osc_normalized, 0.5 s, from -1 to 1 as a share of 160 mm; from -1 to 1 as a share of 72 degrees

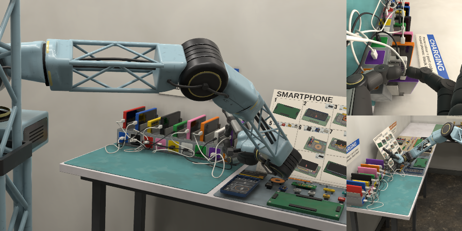R 691 -553 101, 78 63 2, -1 -3 100, 6, tips 0 -17 158, 30 121 160, 0 13 160, -30 125 157. Camera -938 -542 495, 97 10 -20, 12 -99 5

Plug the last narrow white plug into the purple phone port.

[0.022, -0.013, 0.001, 0.000, 0.000, 0.000, 1.00, 0.000, 0.036, -0.019, 0.000, -0.085, 0.068, 0.000, -0.050, -0.024, 0.000, -0.075, 0.059]
